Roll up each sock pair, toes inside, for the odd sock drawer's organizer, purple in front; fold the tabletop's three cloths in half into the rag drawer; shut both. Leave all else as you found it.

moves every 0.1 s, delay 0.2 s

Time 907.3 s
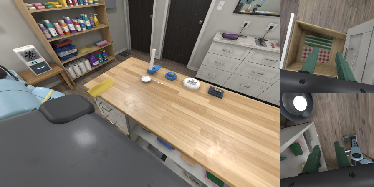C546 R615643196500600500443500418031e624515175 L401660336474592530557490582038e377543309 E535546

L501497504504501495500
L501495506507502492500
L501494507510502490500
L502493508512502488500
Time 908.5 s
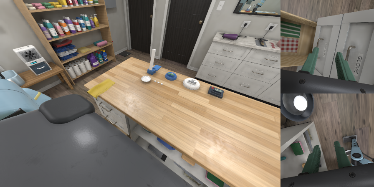C546 R615643196500600500443500418031e624515175 L402653344514575564546437563038e376536306 E535546

L503490509513503487500
L503490509513503487500
L503489509513504488500
L504489510514504489500
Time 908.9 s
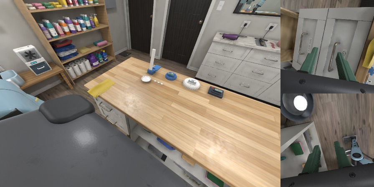C546 R615643196500600500443500418031e624515175 L403649348530558576534419548041e375541306 E535546

L505489510514504489500
L505489509514504489500
L504489509514503489500
L504489509514503489500
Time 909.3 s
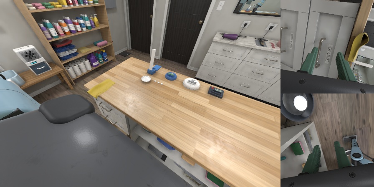C546 R615643196500600500443500418031e624515175 L405644353543535583521406528041e375548306 E535546

L504488510514504490500
L503488509514504490500
L503489508514503489500
L504489508514503489500
